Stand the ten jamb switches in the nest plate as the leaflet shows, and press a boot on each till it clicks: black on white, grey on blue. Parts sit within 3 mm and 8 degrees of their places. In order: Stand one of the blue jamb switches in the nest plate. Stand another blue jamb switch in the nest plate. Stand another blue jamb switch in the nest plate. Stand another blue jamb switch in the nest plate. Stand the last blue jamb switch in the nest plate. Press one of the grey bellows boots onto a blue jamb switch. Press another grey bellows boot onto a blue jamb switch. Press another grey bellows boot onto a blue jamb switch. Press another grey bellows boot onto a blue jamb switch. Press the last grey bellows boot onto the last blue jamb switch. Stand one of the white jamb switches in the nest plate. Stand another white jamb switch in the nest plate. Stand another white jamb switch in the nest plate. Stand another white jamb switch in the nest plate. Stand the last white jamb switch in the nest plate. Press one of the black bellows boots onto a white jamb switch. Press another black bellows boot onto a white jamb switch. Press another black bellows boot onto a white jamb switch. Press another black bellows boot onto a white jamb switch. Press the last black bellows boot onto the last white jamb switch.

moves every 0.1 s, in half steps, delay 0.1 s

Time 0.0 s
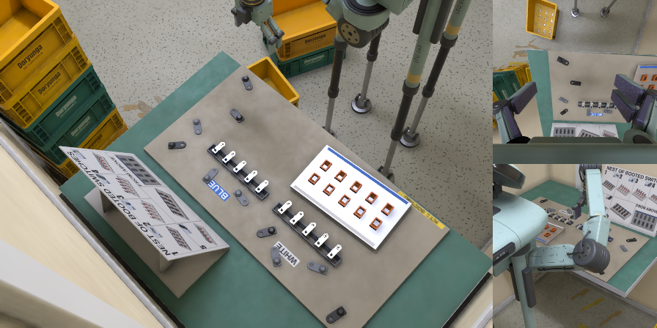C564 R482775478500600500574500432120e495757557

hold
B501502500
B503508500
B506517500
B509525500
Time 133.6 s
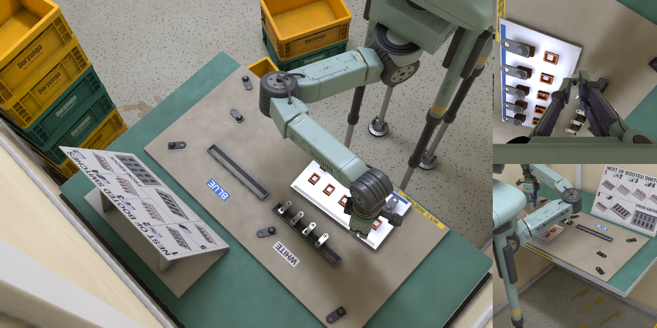C564 R545816356503600499465500406014e495774431

R511500509500464500500e502482504
R511500509500464500500e501498498
R514500508500464500500
R514502508502464501500
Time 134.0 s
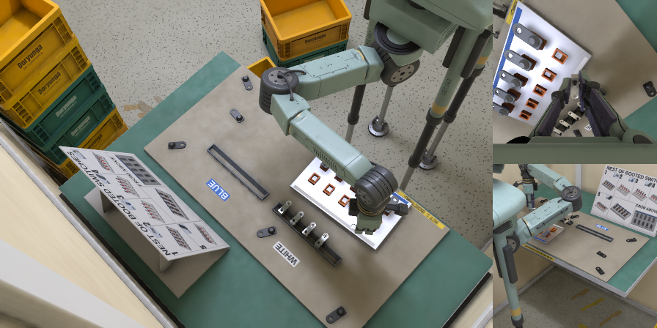C564 R547816358502600500491500400014e495771431

R514502508501462503500
R511500509499462502500
R511500509500464500500
R512500507500464500500e503492499
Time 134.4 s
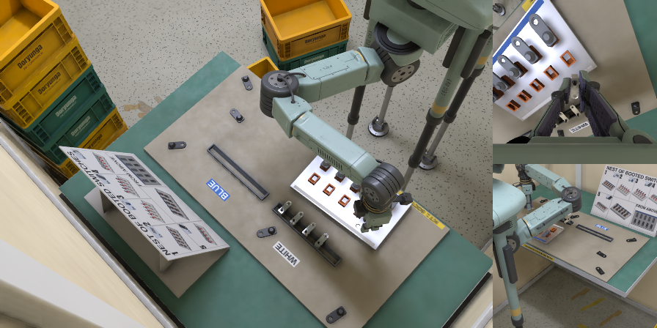C564 R550816360501600500520500402014e496773430

R513500505500464500500e505478503
R512500507500464500500e505484503
R511500509500464500500
R511500509500464500500
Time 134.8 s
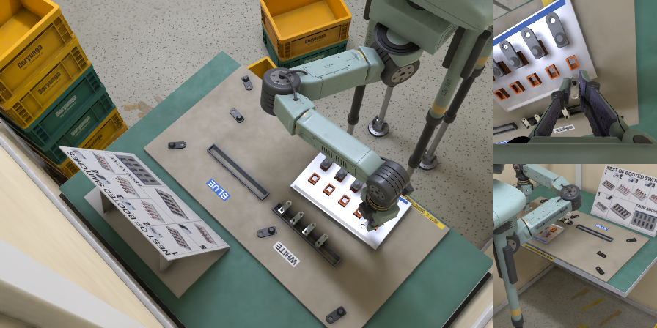C564 R553816361501600501545500411014e496770430

R513502510500464500500
R513504510499462502500
R510508506499466502500
R510518506500474500500
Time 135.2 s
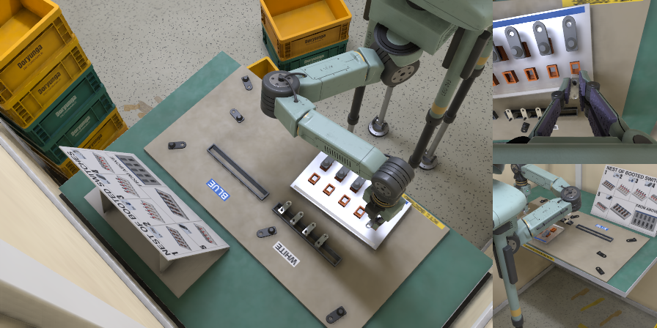C564 R555817363500600500568500426014e496772430

R509530505500482500500
R505530503500492500500
R502524501
R500514500
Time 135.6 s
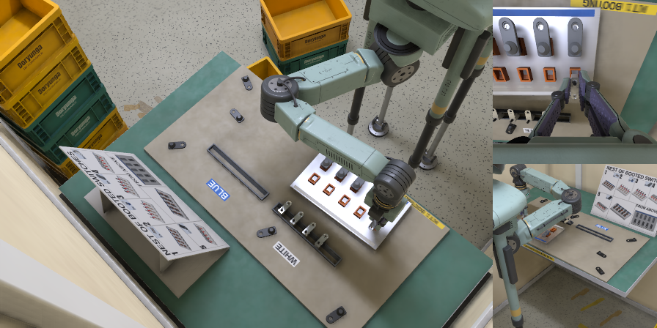C564 R557822364500600500575500434014e496776429

hold
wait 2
R501502498
hold
R500504500
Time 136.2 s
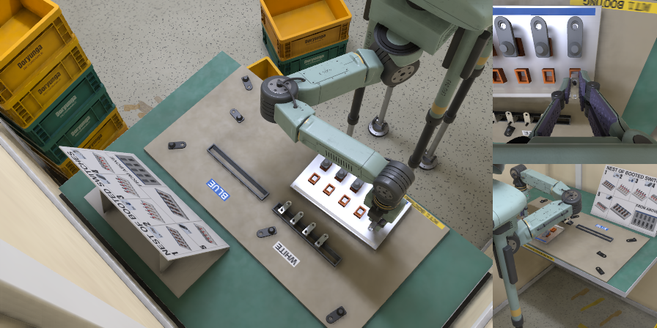C564 R557824364500600500575500434014e496777429

R500506500
R500508500
R500508500
hold
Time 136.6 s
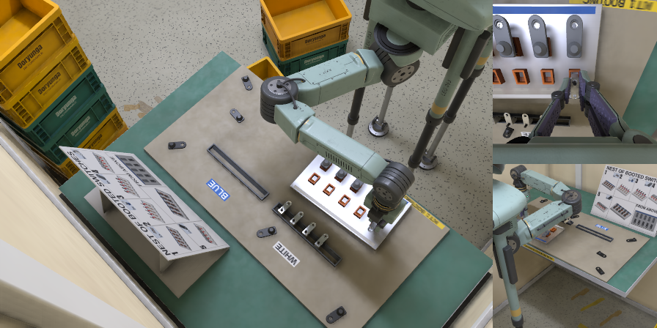C564 R557825364500600500575500434014e495777429

hold
R502504501
R501504503
hold
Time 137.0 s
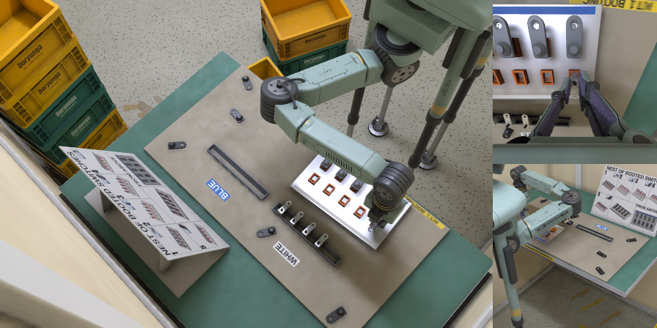C564 R557825364500600500575500434014e495777429

R499504502
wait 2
R499504502
R500504504
R500506504
hold
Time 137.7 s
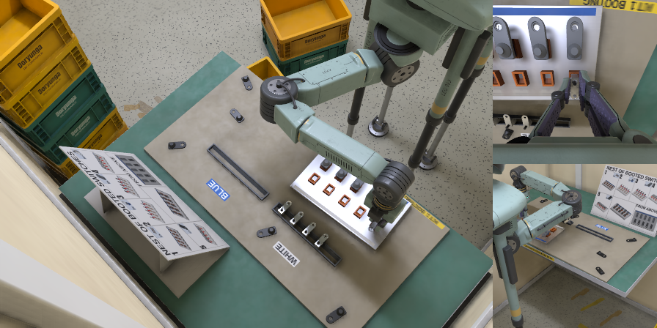C564 R557825365500600500575500434014e495778429

R499504502
R499506502
R499506502
R499506502
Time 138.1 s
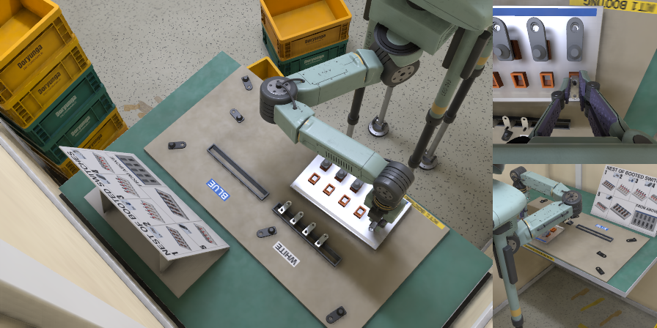C564 R557826365500600500575500434014e495778429

hold
hold
R499506502502500501515
hold
hold
